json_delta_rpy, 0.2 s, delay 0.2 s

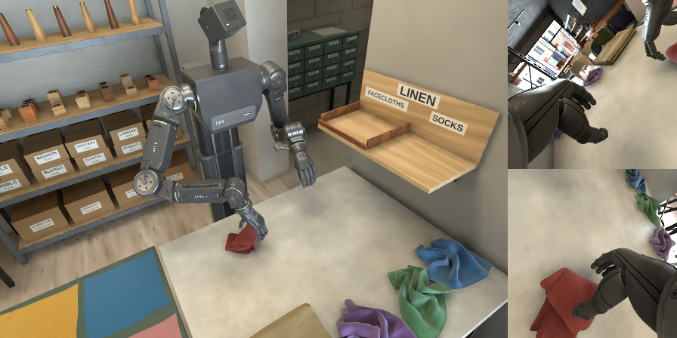R 425 -116 72, -22 -22 -95, 66 69 -31, 69, tips 13 -2 104, 18 81 105, 3 80 105, -11 81 102, -23 81 89. L 402 134 171, 25 0 -97, -91 34 -24, 44, tips 12 -11 104, 18 -67 105, 4 -68 105, -11 -68 102, -23 -70 91. Base. Camera 1139 -428 907, -73 35 -58, 48 87 -8

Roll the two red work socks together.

{"right": {"position": {"x": -0.6, "y": -0.4, "z": -13.1}, "rotation": {"roll": -0.6, "pitch": 0.6, "yaw": -0.1}}, "left": {"grip": 0.55}}
